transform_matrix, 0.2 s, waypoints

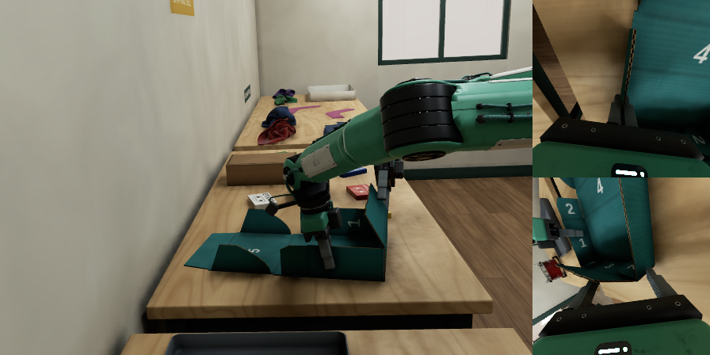R 554 -101 897, -3 67 -74, 3 -74 -68, 90. L 636 136 841, -20 -5 -98, 4 -100 4, 3. Base. Camera 404 1151 1316, 33 -91 -26, -94 -32 -5
right matrix: 0.999 0.034 -0.029 0.554 0.044 -0.737 0.675 -0.101 0.002 -0.675 -0.737 0.897; gripper: 0.090
left matrix: 0.978 0.043 -0.204 0.636 0.033 -0.998 -0.052 0.136 -0.205 0.044 -0.978 0.841; gripper: 0.003
base: 0.000 0.000 0.000

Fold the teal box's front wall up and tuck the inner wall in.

right matrix: 0.996 0.060 -0.059 0.555 0.084 -0.707 0.702 -0.107 0.000 -0.705 -0.710 0.902; gripper: 0.098
left matrix: 0.974 0.089 -0.210 0.635 0.078 -0.995 -0.058 0.137 -0.214 0.040 -0.976 0.829; gripper: 0.000
